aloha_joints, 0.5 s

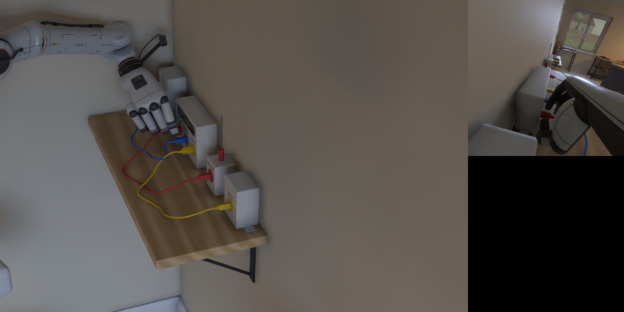R joints -12 30 79 -85 109 109, 692 -83 34, 28 -33 -90, -44 -88 18, 12, tips 24 43 154, 25 90 156, 9 63 100, -14 58 88, -31 57 80. Torso joints 308. Base. Camera -364 -1525 1050, 56 64 -52, 76 -65 1
[-0.205, 0.524, 1.377, -1.478, 1.894, 1.899, 0.09, 0.024, 0.043, 0.154, 0.025, 0.090, 0.156, 0.009, 0.063, 0.100, -0.014, 0.058, 0.088, -0.031, 0.057, 0.080, 0.308, 0.000, 0.000, 0.000]

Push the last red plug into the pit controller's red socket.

[-0.208, 0.516, 1.386, -1.478, 1.896, 1.900, 0.08, 0.024, 0.043, 0.154, 0.025, 0.089, 0.156, 0.009, 0.062, 0.106, -0.014, 0.057, 0.093, -0.030, 0.055, 0.085, 0.308, 0.000, 0.000, 0.000]
